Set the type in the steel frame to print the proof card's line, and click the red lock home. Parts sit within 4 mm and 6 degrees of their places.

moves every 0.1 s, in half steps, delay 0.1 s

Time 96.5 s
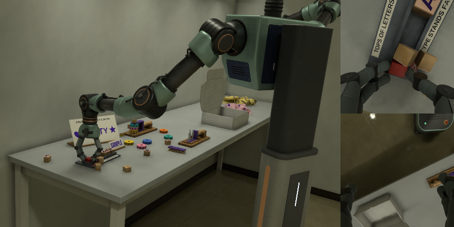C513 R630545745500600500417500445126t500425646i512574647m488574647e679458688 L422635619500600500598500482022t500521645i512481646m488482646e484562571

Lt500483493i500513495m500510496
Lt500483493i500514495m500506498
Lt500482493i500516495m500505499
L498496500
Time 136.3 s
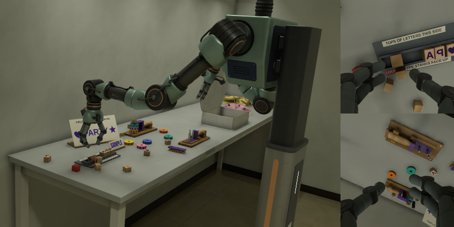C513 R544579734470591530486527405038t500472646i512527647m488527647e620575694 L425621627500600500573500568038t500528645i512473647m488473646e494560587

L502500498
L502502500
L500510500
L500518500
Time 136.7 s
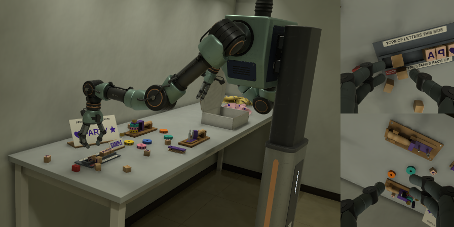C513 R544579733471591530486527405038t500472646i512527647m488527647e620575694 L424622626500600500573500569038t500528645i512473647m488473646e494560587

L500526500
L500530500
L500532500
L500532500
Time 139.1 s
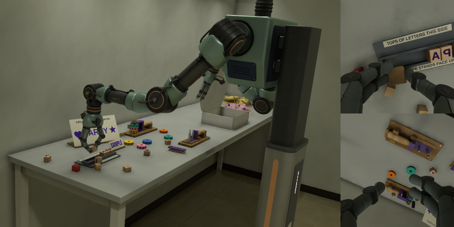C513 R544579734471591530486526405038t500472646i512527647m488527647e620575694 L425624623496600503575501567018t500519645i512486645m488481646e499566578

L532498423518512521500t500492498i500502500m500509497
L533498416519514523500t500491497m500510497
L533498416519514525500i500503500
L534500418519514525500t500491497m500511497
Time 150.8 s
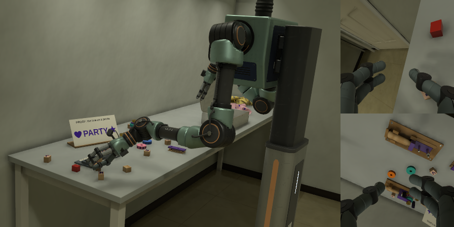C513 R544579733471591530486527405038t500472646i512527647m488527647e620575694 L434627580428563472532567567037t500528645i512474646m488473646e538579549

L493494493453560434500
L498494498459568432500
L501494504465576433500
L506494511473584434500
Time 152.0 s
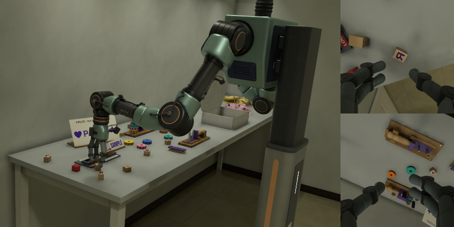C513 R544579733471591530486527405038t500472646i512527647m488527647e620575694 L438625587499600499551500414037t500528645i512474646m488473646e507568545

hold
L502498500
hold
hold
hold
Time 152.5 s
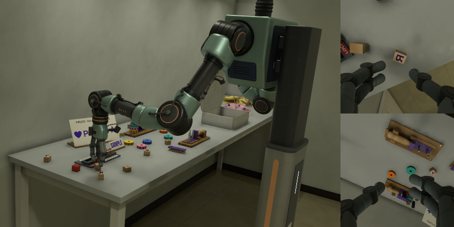C513 R544579733471591530486527405038t500472646i512527647m488527647e620575694 L438625587500600500548500412037t500528645i512474646m488473646e506568545

L506504499
L508510499500502500500
L509524496
L507536497500502500500
L508544499500502500500
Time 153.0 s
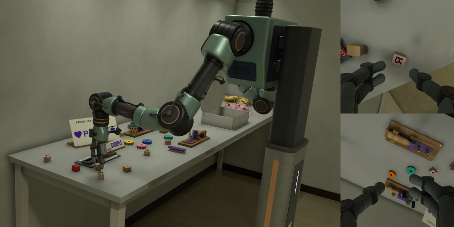C513 R544579733471591530486527405038t500472646i512527647m488527647e620575694 L440629586500600500547500412037t500528645i512474646m488473646e508569546

L504540501t500496500i500503500m500504500
L502528500t500489500i500511500m500511500
L500514500t500497500i500502500m500502500
L502504500t500498500i500501500m500502500
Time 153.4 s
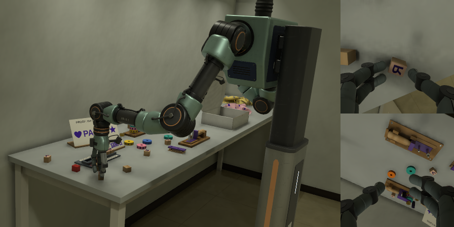C513 R544579733471591530486527405038t500472646i512527647m488527647e620575694 L440637587500600500546500411026t500522645i512479646m488479647e509571548

L502502500t500499500i500504500m500505500
Lt500499500i500504500m500505500
Lt500501500i500504500m500505500
Lt500498500i500501500m500501500
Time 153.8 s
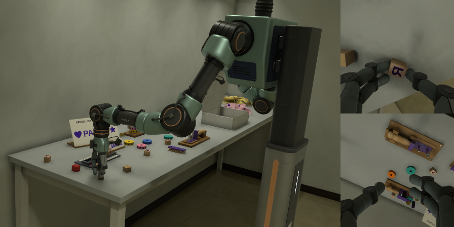C513 R544579733471591530486527405038t500472646i512527647m488527647e620575694 L440637587500600500546500411023t500521645i512481646m488482647e509571548

Lt500493498i500503499m500502499
L502494498t500489497i500505498m500505498
L502484500i500507498m500506498
L501468504500498502500t500491497i500510497m500505498
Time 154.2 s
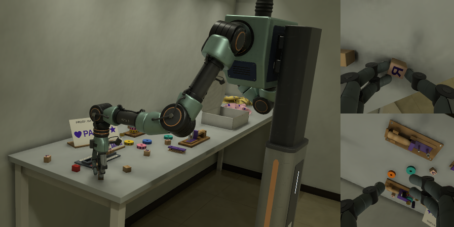C513 R544579733471591530486527405038t500472646i512527647m488527647e620575694 L440637587500600500546500411018t500518645i512480647m488486645e509571548

L498438521503486504500i500511497m500504499
L494414546503472504500i500512497
L487416582505456507500
L481436615510442510500
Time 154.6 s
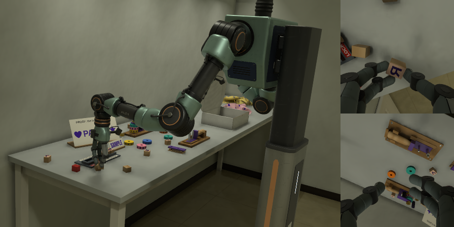C513 R544579733471591530486527405038t500472646i512527647m488527647e620575694 L439623593497600501559503419015t500517645i512480647m488490644e507570552

L478468632514438510500
L475494639516436509500
L479524626516440509500
L483540605514446508500
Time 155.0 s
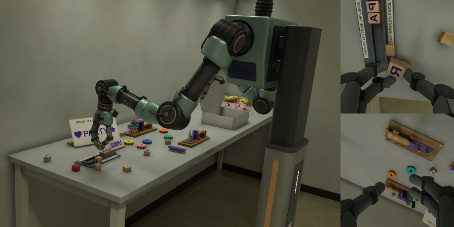C513 R544579734471591530486527405038t500472646i512527647m488527647e620575694 L433618622488599508588514454015t500517645i512480647m488491644e507571576

L490538567511460504500
L496526533507478503500
L498514509502490502500
L500504502i500513496
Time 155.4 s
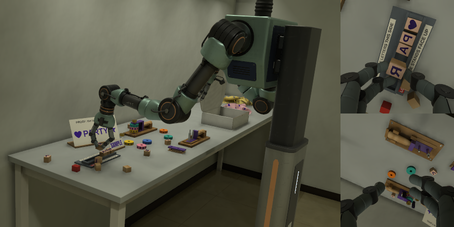C513 R544579733471591530486527405038t500472646i512527647m488527647e620575694 L431626635484598511596518478015t500517645i512480647m488491644e507570584

L502498498
hold
hold
hold
L506508497505498505500
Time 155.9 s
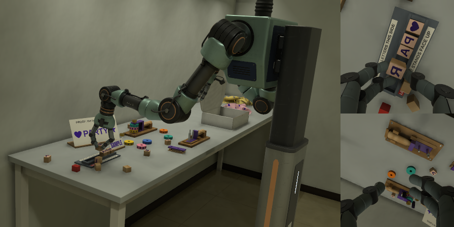C513 R544579733471591530486527405038t500472646i512527647m488527647e620575694 L431626635483598511596518479015t500517645i512480647m488491644e507570584

L509516496508494509500
L507522495
L504522497503498504500
L502522498
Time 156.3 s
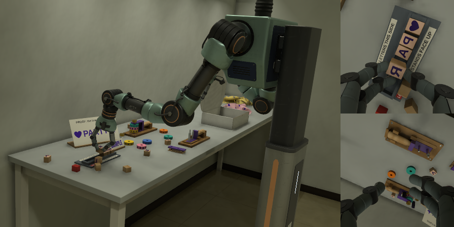C513 R544579733470591530486527405038t500472646i512527647m488527647e620575694 L432629635479597513596523482015t500517645i512480647m488491644e511572582

L502518500
L504510499
L507506497500500498500
L502506500494500489500
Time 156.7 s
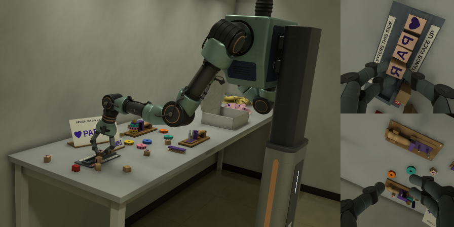C513 R544579733471591530486527405038t500472646i512527647m488527647e620575694 L432633635479597514596523482015t500517645i512480647m488491644e511573582

L497508505488500478500
L497508507487500476500
L499502506490500481500
L501498506494500489500
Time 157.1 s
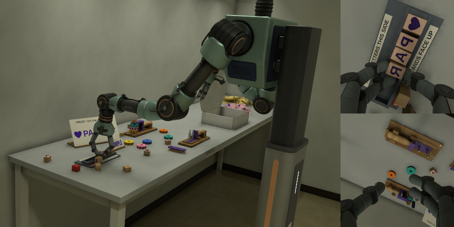C513 R544579734471591530486527405038t500472646i512527647m488527647e620575694 L432635636492599507598509481015t500517645i512480647m488491644e502566589

L505496505
L505496505t500493498i500514495
L505498507
L505498505
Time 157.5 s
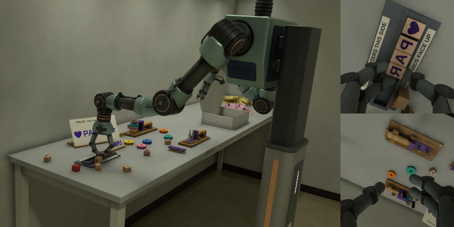C513 R544579733470591530486527405038t500472646i512527647m488527647e620575694 L433635637495600505598505481015t500517645i512480647m488491644e501564591

L505498503
hold
L504498501
hold
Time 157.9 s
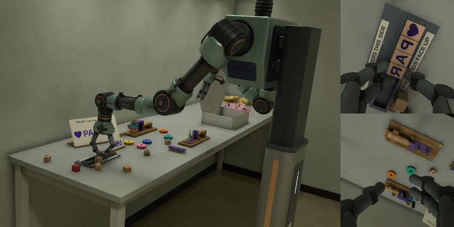C513 R544579733471591530486527405038t500472646i512527647m488527647e620575694 L433635638495600505598505481015t500518645i512480647m488491644e502564592

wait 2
L502498500t500496499i500507498
L502500500t500501500i500501500
Lt500502500i500499500m500498500
L502496500t500503500i500497500m500497500
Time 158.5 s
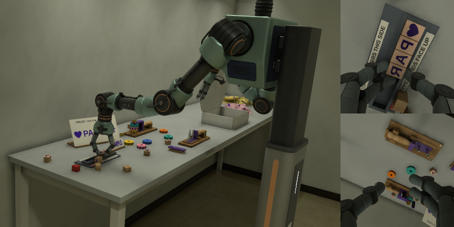C513 R544579733471591530486527405038t500472646i512527647m488527647e620575694 L433635638495600505598505481017t500519645i512479647m488490644e502564592

L502492500t500504500i500496500m500495500
L502488498t500507500i500493499m500488501
L502478498t500507500i500495500m500487502
L501464496500496500500i500498500m500489502
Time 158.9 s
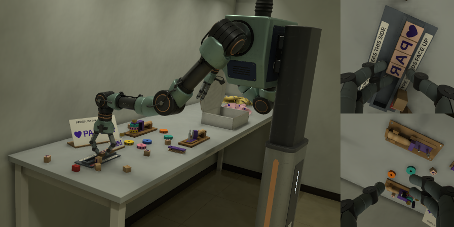C513 R544579733471591530486527405038t500472646i512527647m488527647e620575694 L433633638495600505598505481032t500525645i512473647m488481645e502565591

L501446494500478498500m500493501
L500436490502456498500m500496501
L499452484501430496500
L498478476501408494500
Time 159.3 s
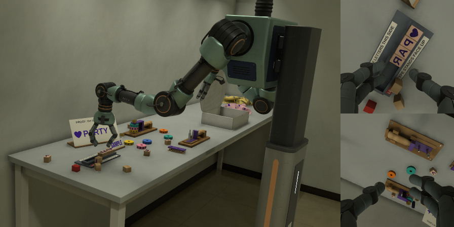C513 R544579733471591530486527405038t500472646i512527647m488527647e620575694 L433622636496600504599504512037t500528645i512473647m488474646e502565590

L497494474501400496500
L497498472501398496500
L499498472503398495500
L499498472501398496500
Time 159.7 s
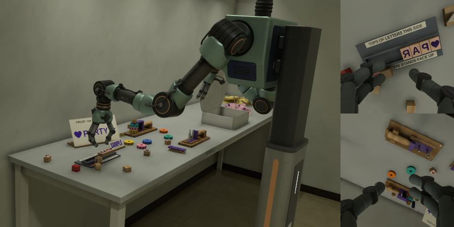C513 R544579733471591530486527405038t500472646i512527647m488527647e620575694 L432622631497600503566500575037t500528645i512473647m488473647e501566586

L499498474501398496500
L499498474501398496500
L499498472499398496500
L499498472497398496500
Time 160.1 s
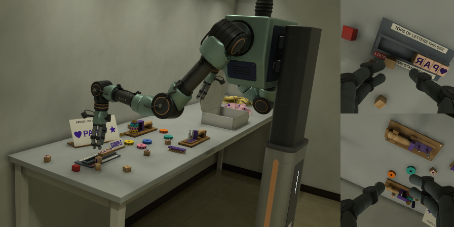C513 R544579733471591530486527405038t500472646i512527647m488527647e620575694 L432622625499600501497499600037t500528645i512473647m488473647e500566583

L498498476500404498500
L498500480500412500500
L500504488500436500500
L501508494500462500500
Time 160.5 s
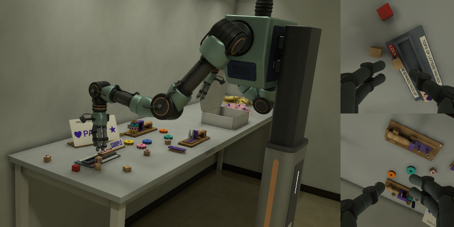C513 R544579733471591530486527405038t500472646i512527647m488527647e620575694 L431622621499600500440499580037t500528645i512473647m488473647e500567580

L501506496500484500500
L502500498
L502498500500500500500
hold
Li500501500
Lt500496499i500504499m500503499
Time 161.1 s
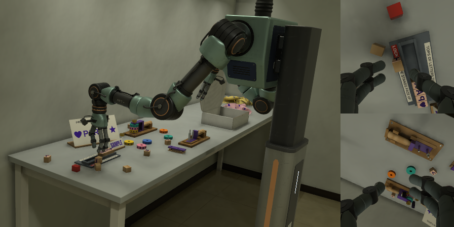C513 R544579733471591530486527405038t500472646i512527647m488527647e620575694 L431623621500600500434499575036t500527645i512474647m488474646e500567580

L502500498t500499500i500501500m500501500
L502508500t500496499i500504499m500503499
L502516500t500501500i500499500m500500501
L500522500
L500526500500500500500t500502501
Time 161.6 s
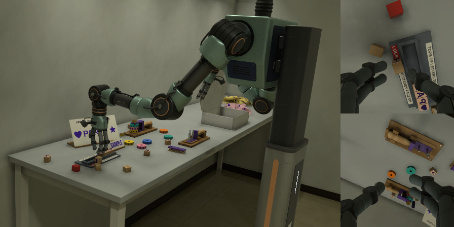C513 R544579733471591530486527405038t500472646i512527647m488527647e620575694 L431627621500600500434499575034t500526645i512475646m488475647e500567580

L502530500
L502528500
L502522500
L502516500t500496500i500504500m500505499
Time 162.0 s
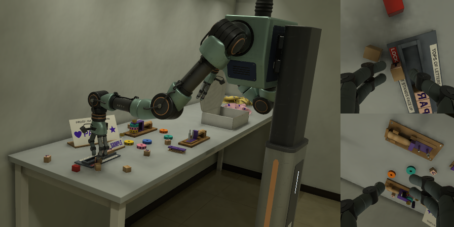C513 R544579733471591530486527405038t500472646i512527647m488527647e620575694 L431633621500600500434500575035t500527646i512474646m488475647e500566581

L502510498t500488500i500512500m500513500
L502506498t500488500
L502504498t500498500i500501500m500502500
L502502500t500495498i500504499m500504498
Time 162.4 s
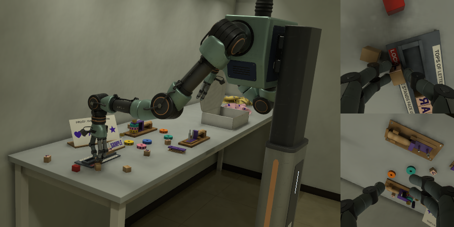C513 R544579733471591530486527405038t500472646i512527647m488527647e620575694 L431635621500600500434500575017t500518646i512484647m488484647e500566582

L502502500t500491496i500505498m500507497
Lt500489496i500508497m500509497
hold
L502498498m500510497
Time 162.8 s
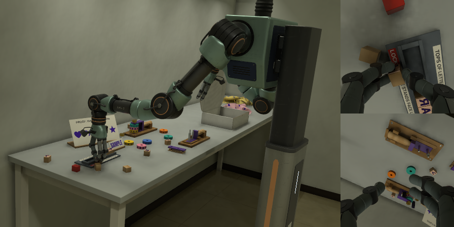C513 R544579733471591530486527405038t500472646i512527647m488527647e620575694 L431635621500600500434500575011t500515644i512489644m488483647e500566582

Li500502500
L502494498m500511496
L502486498
L502474498
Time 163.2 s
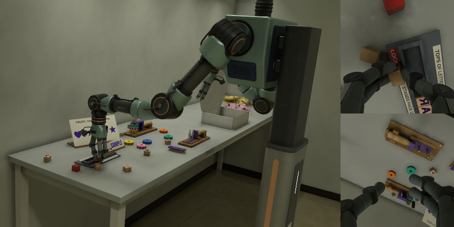C513 R544579733471591530486527405038t500472646i512527647m488527647e620575694 L431634621500600500434500575011t500515644i512490644m488483647e500566582

L502462498
L504460491496506503500
L508464480489516506500
L521476451477536517500
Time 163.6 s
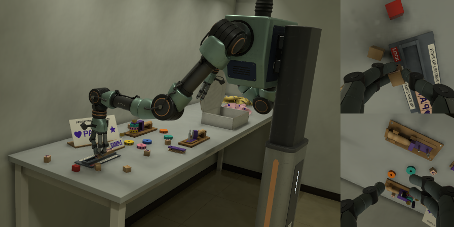C513 R544579733471591530486527405038t500472646i512527647m488527647e620575694 L432627619497600497438501578011t500515644i512490644m488483647e502568580

L533486425466556527500
L542494407464566537500
L544494400465570543500
L544498408466562549500
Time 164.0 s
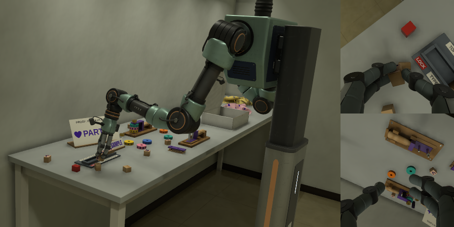C513 R544579733471591530486527405038t500472646i512527647m488527647e620575694 L438625601467593481476511597011t500515644i512490644m488483647e522578566

L539502424470552557500
L527508458476530557500
L519516482480512557500
L514524497482504554500t500493498i500502499m500512496
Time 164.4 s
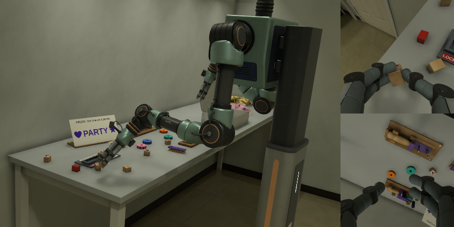C513 R544579733471591530485527405038t500472646i512527647m488527647e620575694 L444626590429567478493525597011t500515644i512490644m488483647e549581556

L511530504485500548500
L509534504489500539500
L507534503493502526500
L502528500496502513500
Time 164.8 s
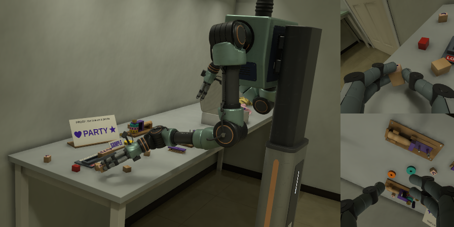C513 R544579734471591530486527405038t500472646i512527647m488527647e620575694 L445632591414543474486531594010t500515645i512491644m488484647e556581562

L500520498
L499512496
L500506498
hold
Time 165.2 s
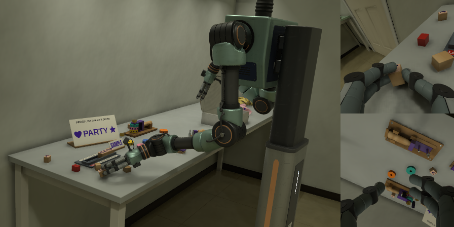C513 R544579733471591530486527405038t500472646i512527647m488527647e620575694 L445636591413541474486531594010t500515645i512491644m488484647e555581563

hold
L502498498
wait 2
L502500498t500496499i500501500m500506498
Lt500501500i500501500m500501500
Lt500501500i500498500m500498500
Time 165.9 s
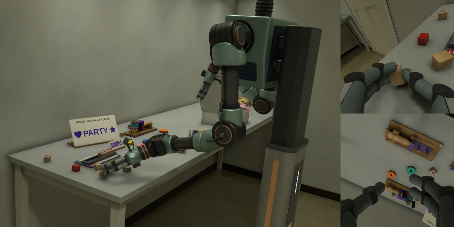C513 R544579733471591530486527405038t500472646i512527647m488527647e620575694 L445636591413541474486531594011t500515645i512491644m488484647e555581563

Lt500503500i500497500m500497500
Lt500503500i500495500m500496500
Lt500508500i500490501m500493500
L500496500t500509500i500487502m500492500
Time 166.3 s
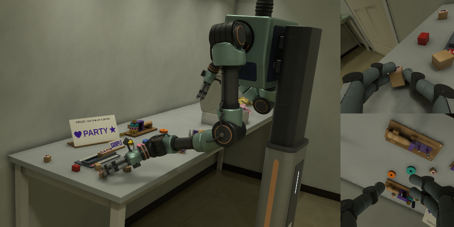C513 R544579733471591530486527405038t500472646i512527647m488527647e620575694 L445636591413541474486531594018t500519645i512488644m488480647e555581563

L500494500t500508500i500488502
L502482500500500502500i500491502
L502472498i500495501
L499462494498498498500
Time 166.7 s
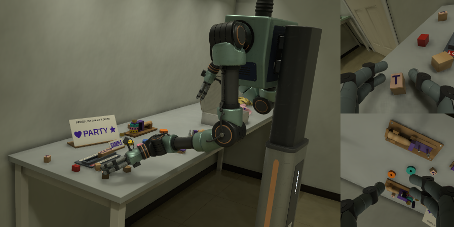C513 R544579733471591530486527405038t500472646i512527647m488527647e620575694 L445634591412541474486531594037t500528645i512475646m488473647e556581562

L493462487496498491500
L485470472492496477500
L477484462487496464500
L473490462486502450500
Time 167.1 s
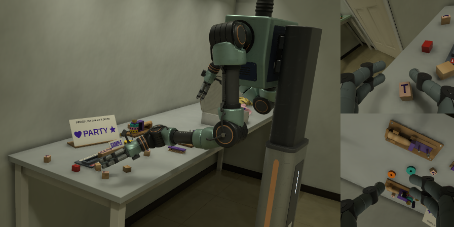C513 R544579733470591530486527405038t500472646i512527647m488527647e620575694 L443627587418549470488536592038t500528645i512474647m488473647e552581558

L476492468486508437500
L484492481489520429500
L495492497494532424500
L506492509502544422500
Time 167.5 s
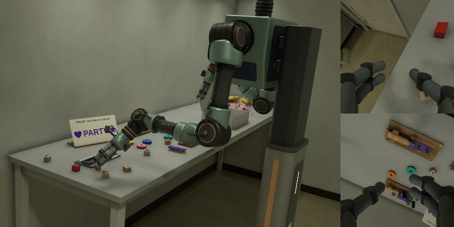C513 R544579733471591530486527405038t500472646i512527647m488527647e620575694 L439627582445578471516545588038t500528645i512474647m488473647e532579550

L514492520508556425500
L521492525514562432500
L525494526517562440500
L522496522518554454500
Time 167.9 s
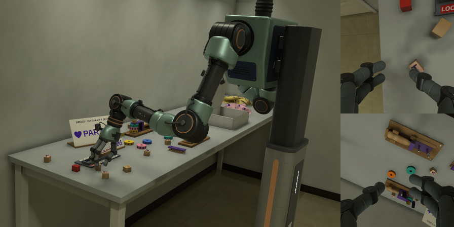C513 R544579733471591530486527405038t500472646i512527647m488527647e620575694 L443626586483598490567519572038t500528645i512473647m488473647e515572544

L515494514513534473500
L509494506508518486500
hold
hold
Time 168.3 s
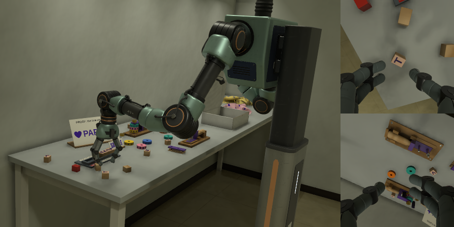C513 R544579733471591530486527405038t500472646i512527647m488527647e620575694 L446625589500600500583500555038t500528645i512473647m488473647e511570544

L502498500
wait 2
L502500500500504500500
L502502498500510500500
L502510498500514500500
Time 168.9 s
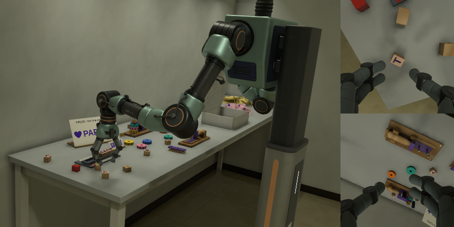C513 R544579733471591530486527405038t500472646i512527647m488527647e620575694 L446625589500600500584500554038t500528645i512473647m488473647e511570544

L501522496500514500500
L502534498500512500500
L502540498500510502500
L502536498
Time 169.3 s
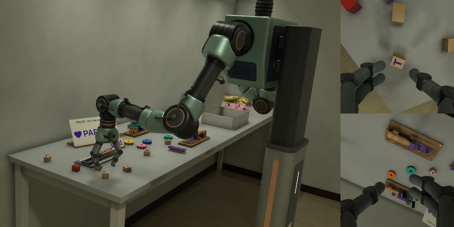C513 R544579733471591530486527405038t500472646i512527647m488527647e620575694 L446631589500600500589500545038t500528645i512473647m488473647e512571545

L502530500t500493500i500507500m500508500
L502518500t500496500i500502500m500502499
L502506500t500496499i500503499m500504499
L502502498t500496500i500505500m500506500
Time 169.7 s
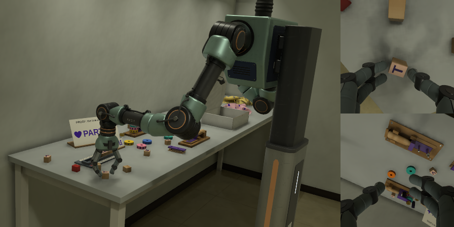C513 R544579733471591530486527405038t500472646i512527647m488527647e620575694 L446637589500600500590500544030t500524645i512477647m488477647e513572547

L502502498t500496500i500504500m500504500
Li500504500m500504500
Li500505500m500504500
Lt500498499i500502499m500502499
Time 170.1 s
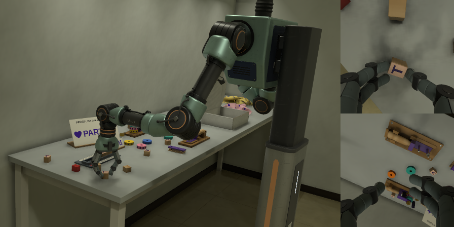C513 R544579733471591530486527405038t500472646i512527647m488527647e620575694 L446637588500600500590500544023t500521645i512480647m488482647e514572547

Lt500494498i500504499m500504499
L502494500t500490496i500507497m500506497
L502480502m500505498
L500460508500504500500i500509497m500504498
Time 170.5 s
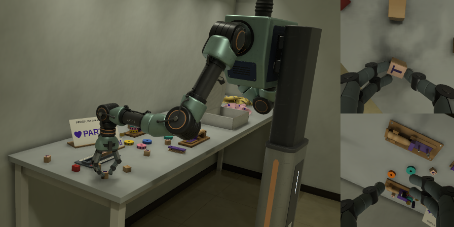C513 R544579733471591530486527405038t500472646i512527647m488527647e620575694 L446636589500600500590500544017t500518644i512480647m488487644e513572546

L492434524500514502500t500493498i500510497m500502500
L481424550503526506500
L470446581504538511500
L463472609505546515500
